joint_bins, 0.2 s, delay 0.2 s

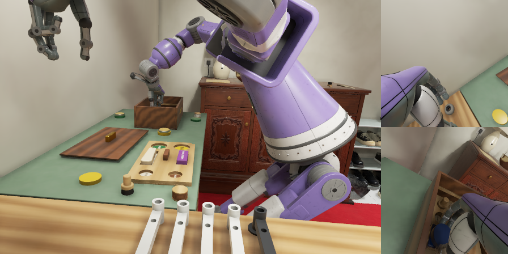R joints -26 120 24 103 74 -77 145, 439 -468 813, 3 3 -100, -23 -97 -4, 35, tips 11 21 124, 24 70 125, 6 71 125, -10 43 56. L joints 147 82 -86 127 85 -85 44, 442 298 1072, 0 0 -100, -100 2 0, 45, tips 15 -9 125, 21 -71 127, 4 -67 126, -10 -40 66. Torso joints 360. Base. Camera 170 769 1072, 6 -96 -27, -100 -8 4

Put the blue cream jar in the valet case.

126 129 129 124 133 126 132 50 129 128 128 128 128 128 128 128 128 128 128 128 128 128 128 128 128 128 128 118 128 128 128 128 128 128 128 128 128 128 128 128 128 128 128 128
